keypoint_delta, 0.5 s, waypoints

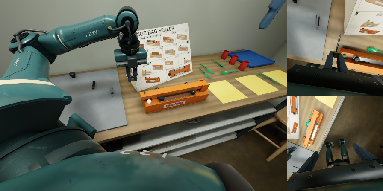R 270 46 198, 0 100 0, 82 0 -57, 110. L -49 284 379, -1 100 0, 97 1 26, 14. Base. Head 34 46. Camera 430, 0 72 70, 100 0 0

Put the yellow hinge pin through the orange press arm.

R500500500 L692499462488499497515499504 B500500500
